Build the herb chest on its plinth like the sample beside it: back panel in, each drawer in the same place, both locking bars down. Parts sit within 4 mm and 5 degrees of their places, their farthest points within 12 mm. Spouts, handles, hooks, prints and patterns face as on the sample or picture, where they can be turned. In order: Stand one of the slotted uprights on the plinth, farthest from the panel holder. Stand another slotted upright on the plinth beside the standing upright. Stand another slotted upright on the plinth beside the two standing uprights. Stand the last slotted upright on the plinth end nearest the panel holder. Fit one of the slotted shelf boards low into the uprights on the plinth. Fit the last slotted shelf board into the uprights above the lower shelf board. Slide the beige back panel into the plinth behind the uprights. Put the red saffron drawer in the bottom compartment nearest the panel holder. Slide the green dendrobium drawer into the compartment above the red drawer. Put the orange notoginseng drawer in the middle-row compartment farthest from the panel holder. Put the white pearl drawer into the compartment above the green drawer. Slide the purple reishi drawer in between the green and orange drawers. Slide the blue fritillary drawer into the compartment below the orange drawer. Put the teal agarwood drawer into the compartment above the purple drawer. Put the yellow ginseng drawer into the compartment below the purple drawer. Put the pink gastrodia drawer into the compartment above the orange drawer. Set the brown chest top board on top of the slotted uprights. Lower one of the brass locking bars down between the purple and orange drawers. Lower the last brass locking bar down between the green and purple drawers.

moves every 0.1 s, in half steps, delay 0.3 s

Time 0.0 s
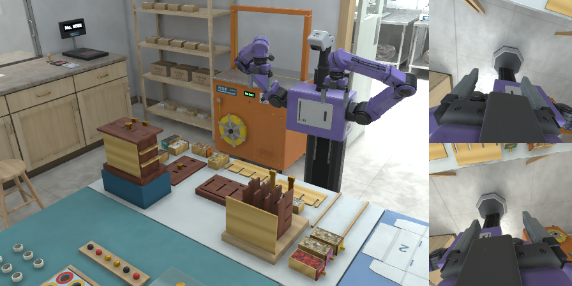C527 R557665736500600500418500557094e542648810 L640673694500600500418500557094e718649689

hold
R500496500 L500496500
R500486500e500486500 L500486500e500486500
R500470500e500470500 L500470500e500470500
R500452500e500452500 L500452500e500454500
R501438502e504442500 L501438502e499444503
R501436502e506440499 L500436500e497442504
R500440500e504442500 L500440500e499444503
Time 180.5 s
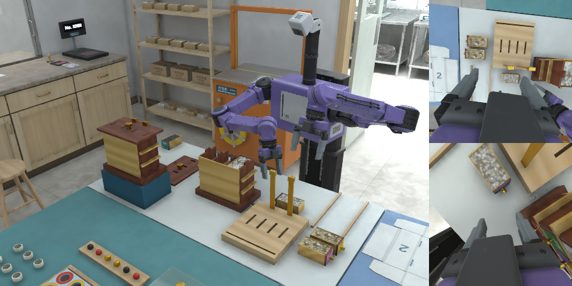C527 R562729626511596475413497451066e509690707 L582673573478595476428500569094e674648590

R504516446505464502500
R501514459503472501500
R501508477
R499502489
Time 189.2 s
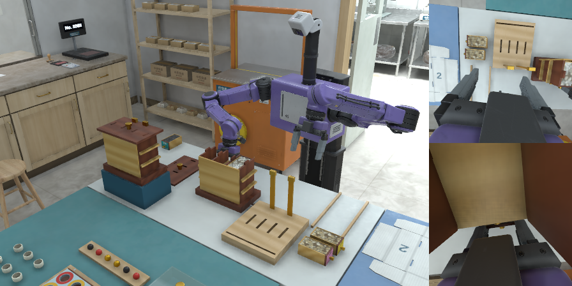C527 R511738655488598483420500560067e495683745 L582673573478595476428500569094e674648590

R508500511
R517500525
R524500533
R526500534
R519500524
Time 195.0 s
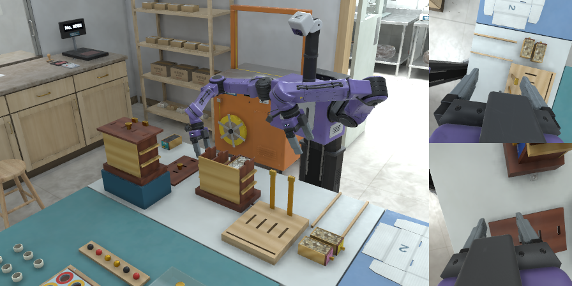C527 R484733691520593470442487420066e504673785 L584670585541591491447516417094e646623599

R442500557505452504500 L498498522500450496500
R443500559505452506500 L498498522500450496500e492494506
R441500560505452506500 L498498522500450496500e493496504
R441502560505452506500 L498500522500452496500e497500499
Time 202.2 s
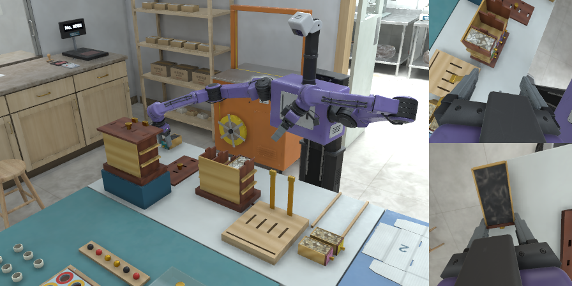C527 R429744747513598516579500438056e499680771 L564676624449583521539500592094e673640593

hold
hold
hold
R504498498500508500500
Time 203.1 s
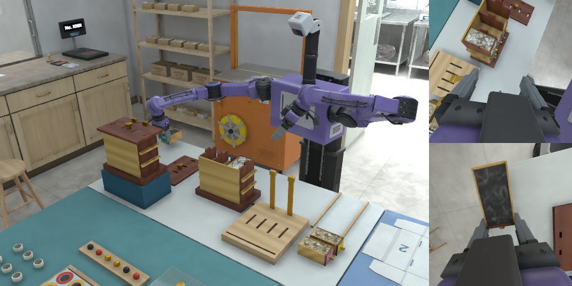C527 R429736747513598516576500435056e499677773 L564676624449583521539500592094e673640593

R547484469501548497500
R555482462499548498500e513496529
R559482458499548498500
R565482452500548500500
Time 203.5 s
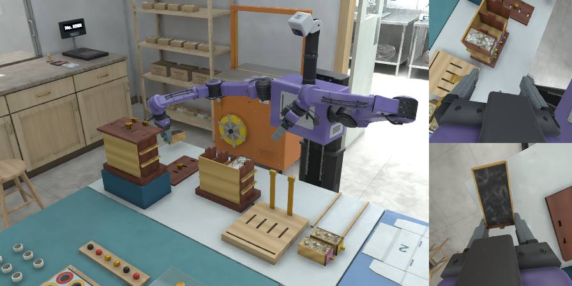C527 R433734744516598512559500419056e499676775 L564676624449583521539500592094e673640593

R569482451500548500500
R573482446499548498500
R575482445499550498500
R577482444499550498500
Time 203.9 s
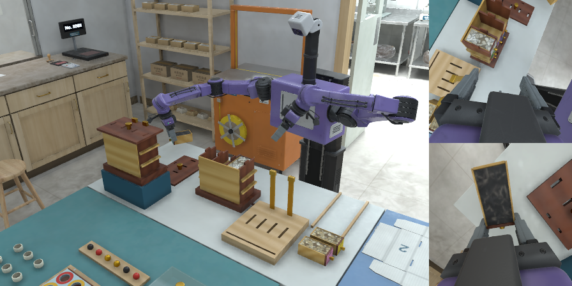C527 R443732737519598507534500406056e502674780 L564676625449583521539500592094e673640593

R575482445499550498500
R577482444499548498500
R577482444499548498500
R577480444499548498500
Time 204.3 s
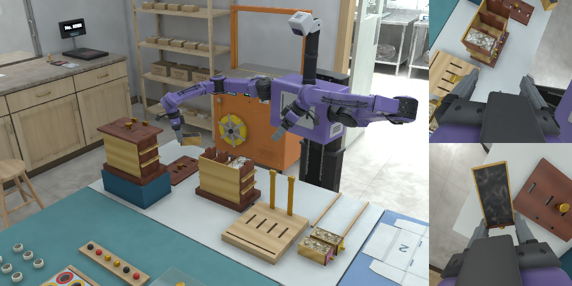C527 R455729728520598501506500400056e505672786 L564676624449583521539500592094e673640593

R579482443501548497500
R577480444499548498500
R579480443500548500500
R577480444500548500500
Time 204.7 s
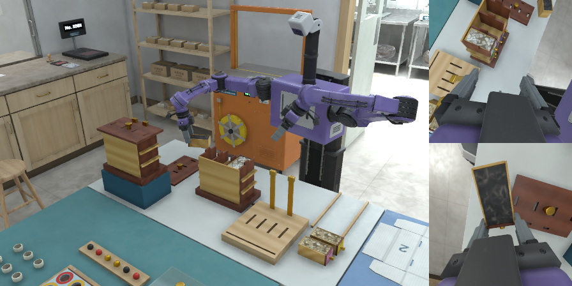C527 R468726719519598495477500403056e507670789 L564676624449583521539500592094e673640593

R579480443500548500500
R577482444499548498500
R578482446499548498500
R576482447499548498500
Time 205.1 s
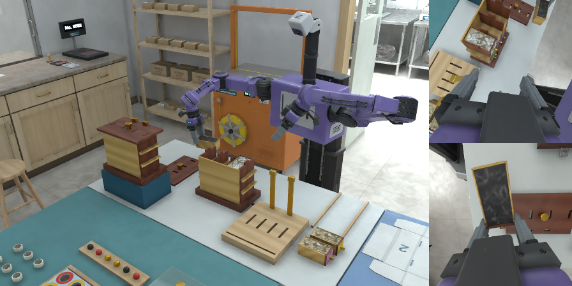C527 R481723709517598490451500413056e508669790 L564676624449583521539500592094e673640593

R577482449499548498500e490506485
R577482449499550498500e487508480
R576484451499550498500e484508474
R574486452499548498500e481504467
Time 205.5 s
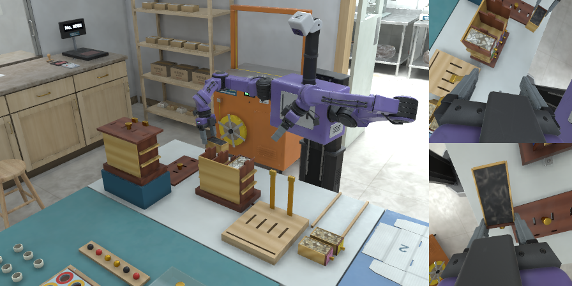C527 R494720700514598486429500430056e507669789 L564676624449583521539500592094e673640593

R571486454500548500500e477504460
R566486454500548500500
R562486454500550500500
R556486455499548498500
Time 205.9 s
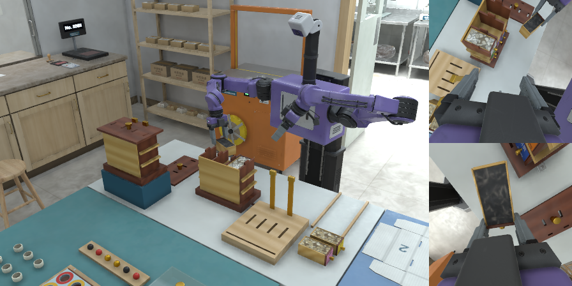C527 R506717692509598482412500453056e504670785 L564676624449583521539500592094e673640593

R551484455499548498500
R548484457499548498500
R547484455498550501500
R545486456498550501500e479492425
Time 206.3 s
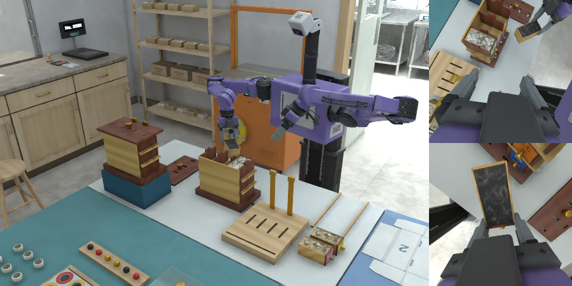C527 R517715684503598481402500480056e500671777 L564676624449583521539500592094e673640593

R542486455498548501500
R542486455499548498500
R540484456499548498500
R540484456499548498500
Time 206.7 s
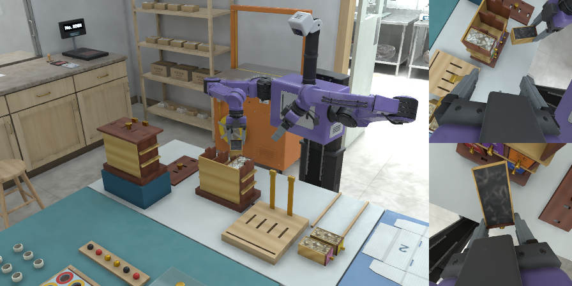C527 R525713677498598480400499509056e496669765 L564676624449583521539500592094e673640593

R540484459498548501500e499466420
R536486461498546501500e504468421
R530488466498540501500
R523490475499530498500
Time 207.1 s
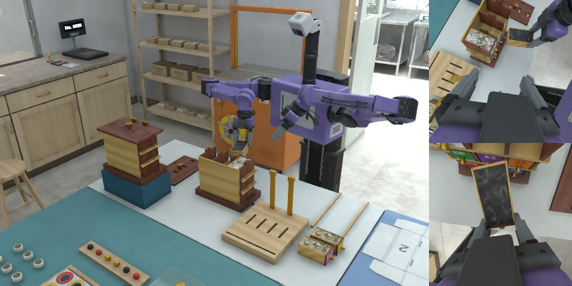C527 R532710669493598481407500536056e494665751 L564676624449583521539500592094e673640593

hold
R506496495500508500500
R502498499498502501500
hold
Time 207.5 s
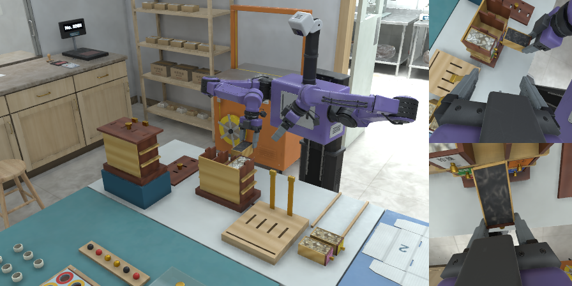C527 R537708663488598484418499557056e494659740 L564676624449583521539500592094e673640593

R500500500
R500500500500500500500
hold
hold
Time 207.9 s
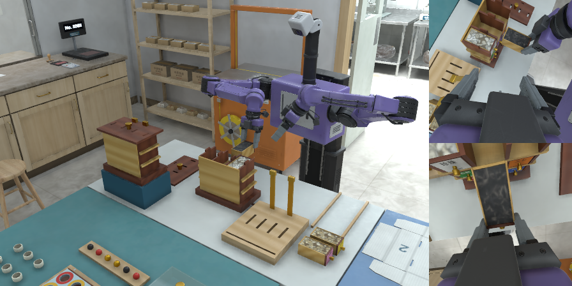C527 R538708662487598484420500560056e494658738 L564676624449583521539500592094e673640593

R494500492
R487500484
R484500477
R483500475
R484500477e501508488
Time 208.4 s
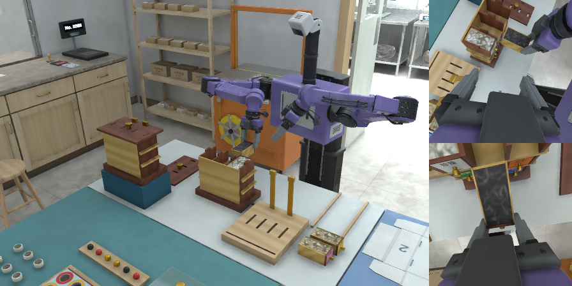C527 R538708662487598484420500560056e494658738 L564676624449583521539500592094e673640593

R485500481e500510491
R491498487
R495498494
hold
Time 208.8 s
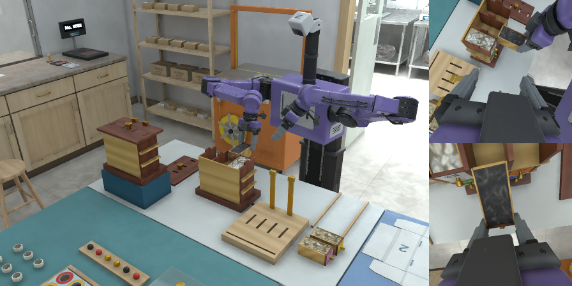C527 R535708658488598484420500560056e495659736 L564676624449583521539500592094e673640593

hold
R488500486
R477500469500502500500
R457500443e506510468
R447498428e506514463
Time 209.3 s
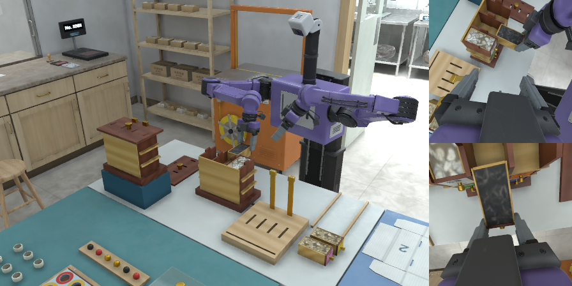C527 R534708656488598484420500560056e495660735 L564676624449583521539500592094e673640593

R449500432e507514462
R458500445e507510469
R475500470
R488500486498500501510
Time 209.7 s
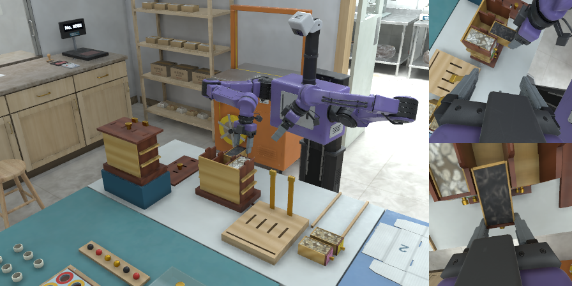C527 R528708649488598484421500561056e495661731 L564676624449583521539500592094e673640593

hold
hold
hold
R501500502
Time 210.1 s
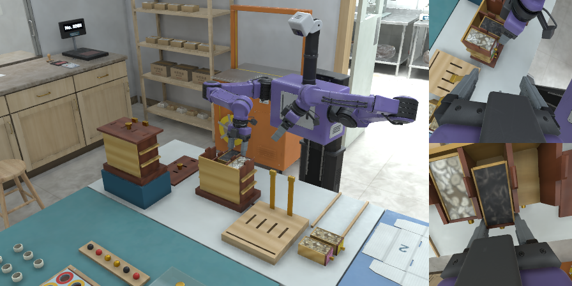C527 R523709642488598484421500561066e496662727 L564676624449583521539500592094e673640593

R508500511
R517498525
R525498534
R527500535
R519500524e496502513
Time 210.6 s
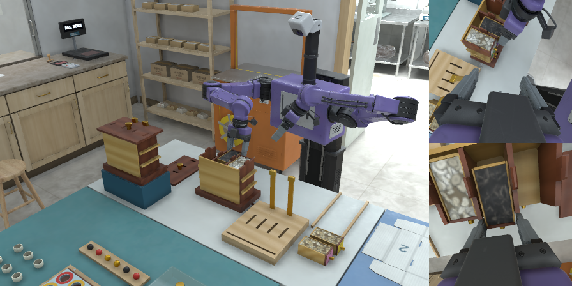C527 R523709642487598484421500561066e496662728 L564676624449583521539500592094e673640593

R511500512
hold
hold
hold
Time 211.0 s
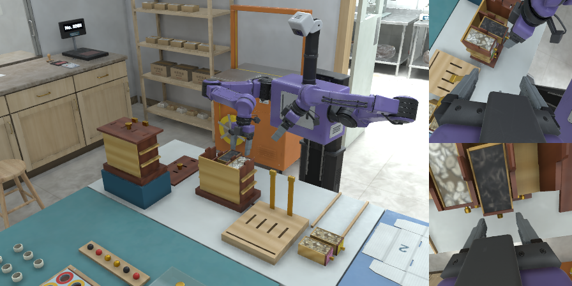C527 R527709648487598484421500561066e495661731 L564676625449583521539500592094e673640593

R500500500500500500462
hold
hold
hold
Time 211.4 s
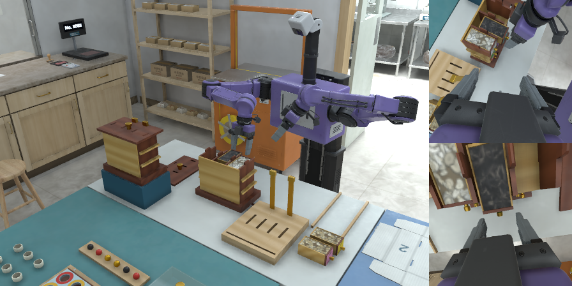C527 R527709648487598484421500561066e495662731 L564676624449583521539500592094e673640593

R499500498
R494498492
R487498484
R479498473
R474498466
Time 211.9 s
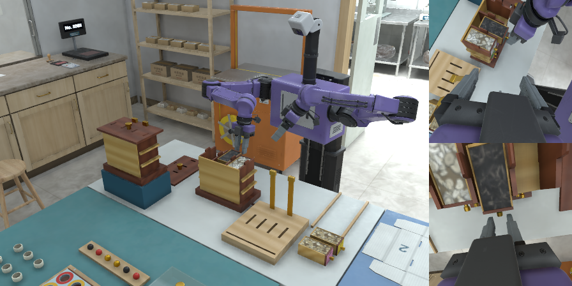C527 R527709648487598484421500561028e495662731 L564676624449583521539500592094e673640593

R476498467
R480498474
R488500486500500500500
R495500494
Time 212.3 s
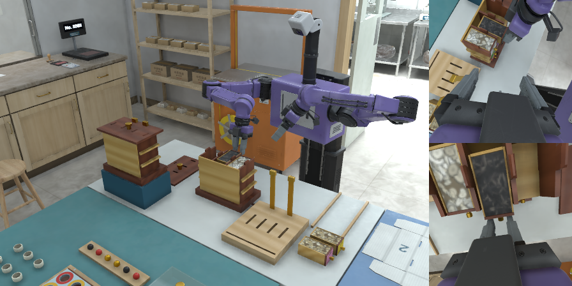C527 R524708644488598484421500561028e496661729 L564676624449583521539500592094e673640593

hold
hold
R513494516e497504508 L508510485
R523488531 L516520467499502498460
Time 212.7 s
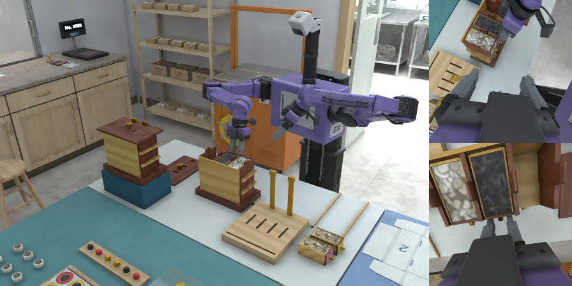C527 R522708641488598484421500561028e496661727 L564676624449583521539500592094e673640593

R534484543 L533538438498504496460
R534482543 L545550418497508495460
R526488532 L555562402497508495475
L557568394497508495500
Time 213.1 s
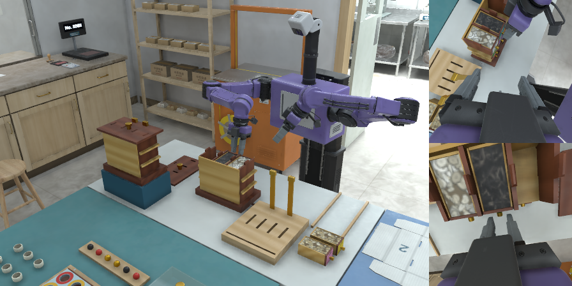C527 R524707644488598484421500561028e496662728 L566678621449583522539500592070e675641593

L558570391496508493500
L557570394496508493500
L557568394495508494500
L560568394495508494500
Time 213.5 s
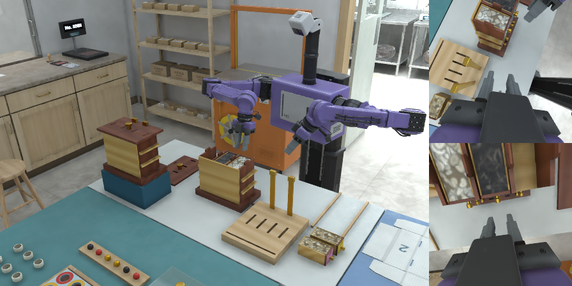C527 R528705649487598484421500561028e495659732 L574688605452585523544500590030e683652593

L561568392495508494500
L561568392496508493500
L559568393496508493500
L559566393496508493500
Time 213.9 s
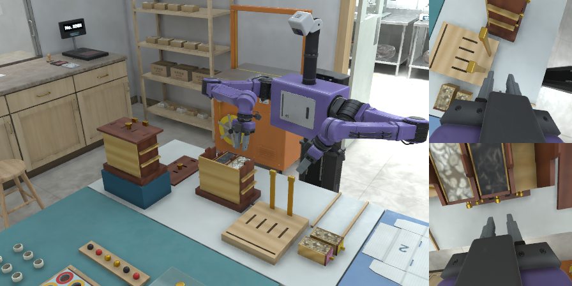C527 R528705649488598484421500561028e495659731 L584700588456587523548501588030e688661595

L558568391495508494500
L559568393495508494500
L558568391495506494500
L559566393495506494500
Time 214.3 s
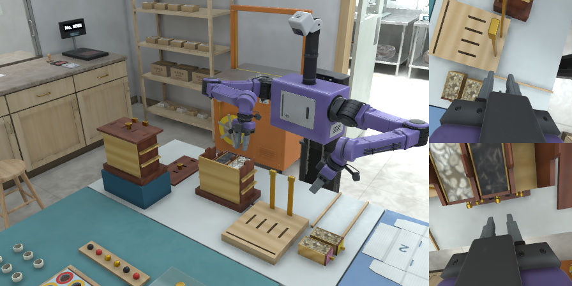C527 R528705649488598484421500561028e495659731 L594711570461589524552500585030e690665596

L561566392496506493500
L561564392495508494500
L559564393495508494500
L557562398495508494500
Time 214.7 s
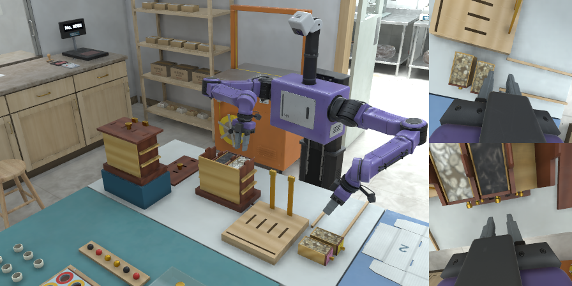C527 R528705649488598484421500561028e495659731 L604722552464590524556500583030e687663594

L548552414495506496500
L536538434496506497500
L518520461
hold
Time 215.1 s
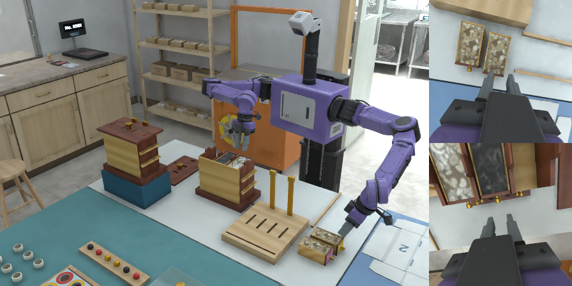C527 R528705649487598484421500561028e495659731 L614733534469592524560499580030e677659589

hold
L500500500
hold
hold
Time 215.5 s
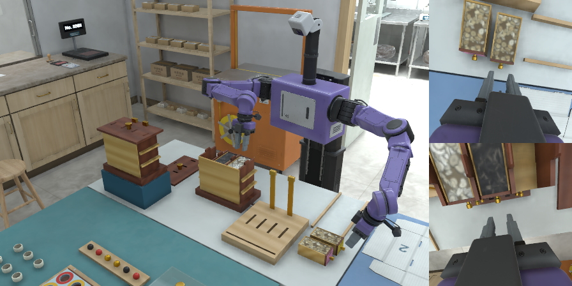C527 R528705649488598484421500561028e495659731 L617737527470592524562500579030e670660586

hold
L496514505499498498500
L492530506
L486550512
L481560512499500498500
L483556511
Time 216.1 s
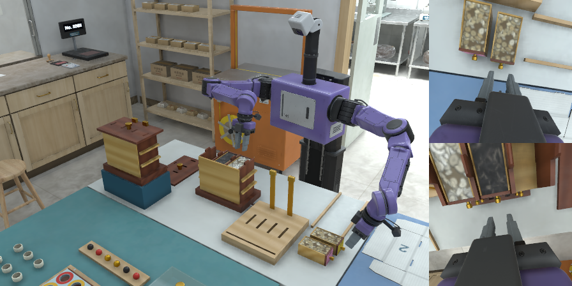C527 R528705649488598484421500561028e495659731 L617738528470593523561500579030e670660586

L485544510
L492526506
hold
hold
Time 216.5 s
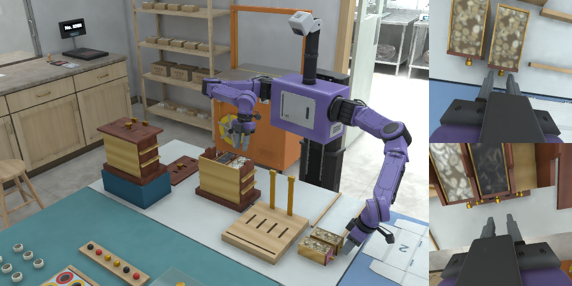C527 R528705649488598484421500561028e495659731 L614747529471593523561499579030e667663585

L500498500500500500470
hold
hold
hold
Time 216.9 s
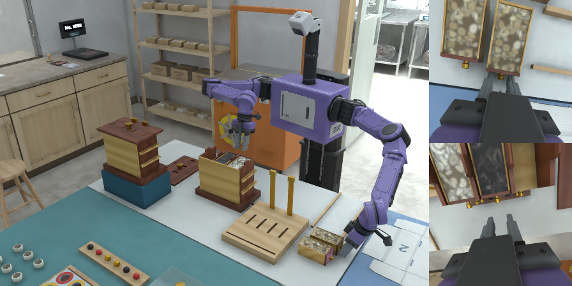C527 R528705649488598484421500561028e495659731 L614750530471593523561500579030e666664585

L500498500
L500486500
L500472500
L500454500
L501442502
L501442502
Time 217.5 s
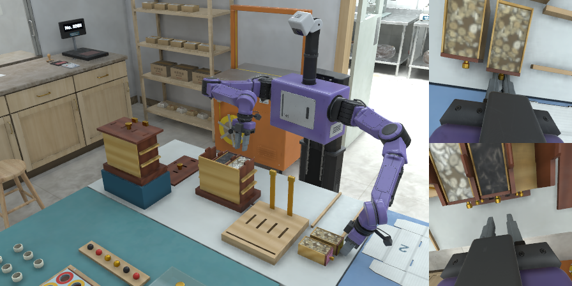C527 R528705649488598484421500561028e495659731 L614749530471593523561500579012e666664585

L499450503
L498468501
hold
L500496500
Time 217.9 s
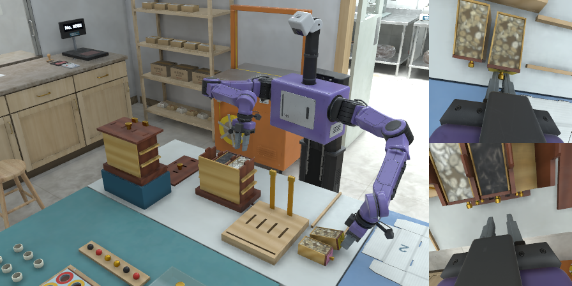C527 R528705649488598484421500561028e495659731 L614741530471593522561500579012e669661586

hold
hold
L501498502501506502500
L501496502501514502500
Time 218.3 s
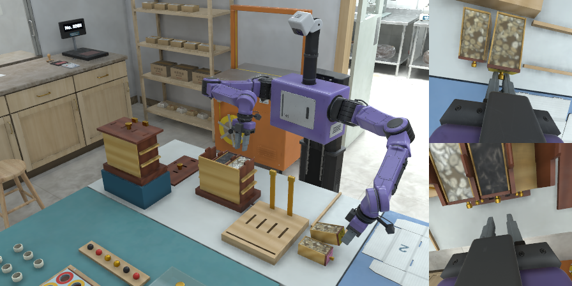C527 R528705649488598484421500561028e495659731 L614737530471593523561500579012e670659586

L500494504501528502500
L501494506501538502500
L502494508501546502500
L505496509503548501500
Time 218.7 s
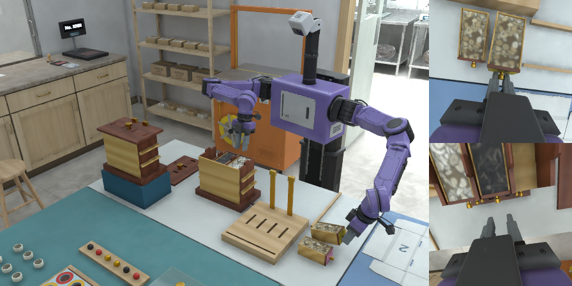C527 R528705649488598484421500561028e495659731 L614737530472593524565500576012e670660586

L506496511503548501500
L506496511504548503500
L504496512504548503500
L505498513503548501500
